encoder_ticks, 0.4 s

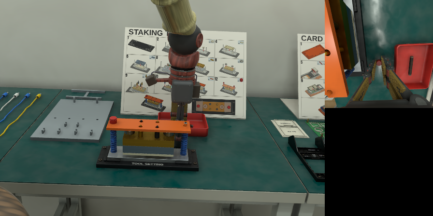R joints 17 41 31 67 1 41 59, 682 -199 822, 0 1 -100, 97 22 1, 16. Torso joints 258. Camera -103 -321 1246, 90 20 -39, 23 -97 4
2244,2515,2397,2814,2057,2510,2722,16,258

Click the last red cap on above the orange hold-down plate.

2244,2509,2395,2816,2057,2514,2723,9,258
